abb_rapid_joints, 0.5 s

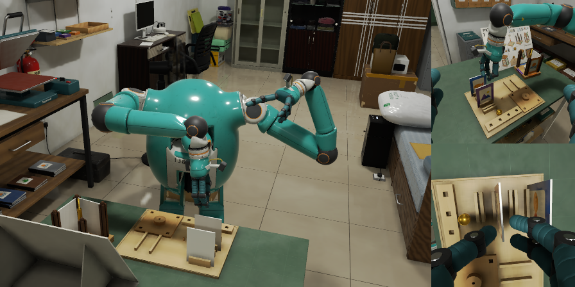R joints 112 35 -75 86 -84 82 -87, 504 49 189, 12 14 -98, 95 -30 7, 13, tips 0 -16 146, 12 15 147, -12 15 147. L joints 34 59 62 142 -61 90 -72, 280 247 413, 59 -75 -29, -78 -62 3, 126, tips 0 75 145, 12 -74 147, -12 -74 147. Torso joints 453. Base. Camera 1618 30 873, -91 4 -40, 2 100 4
T_ROB_R: MoveAbsJ [112.1,34.6,-74.9,85.5,-84.4,82.1,-87.1], vmax, fine, tool0;
T_ROB_R: g_MoveTo 13.5;
T_ROB_R: Set_thumb [0.0,-15.7,145.9];
T_ROB_R: Set_index [11.5,14.8,146.9];
T_ROB_R: Set_middle [-11.5,14.9,146.7];
T_ROB_L: MoveAbsJ [34.2,59.4,62.3,142.1,-60.7,89.5,-71.7], vmax, fine, tool0;
T_ROB_L: g_MoveTo 126.1;
T_ROB_L: Set_thumb [0.0,75.1,145.4];
T_ROB_L: Set_index [11.5,-74.1,146.5];
T_ROB_L: Set_middle [-11.5,-74.1,146.5];
Set_torso [452.9];
Set_base [0.0,0.0,0.0];

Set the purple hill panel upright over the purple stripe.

T_ROB_R: MoveAbsJ [110.8,34.5,-75.5,86.2,-85.7,80.8,-86.7], vmax, fine, tool0;
T_ROB_R: Set_thumb [0.0,-15.8,145.8];
T_ROB_R: Set_index [11.5,14.1,146.9];
T_ROB_R: Set_middle [-11.5,15.0,146.7];
Set_base [0.1,0.1,0.0];
